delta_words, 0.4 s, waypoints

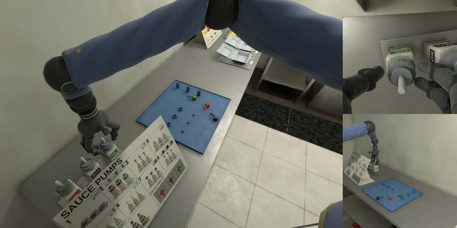R -273 586 370, 0 100 1, -68 1 -74, 53, tips 0 -38 177, 15 37 178, -15 37 178. Base. Camera 729, 0 74 67, 100 -1 0

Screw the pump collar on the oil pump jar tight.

R left 2 away 1 ccw 49t500500500i500500500m500500500 B500500500
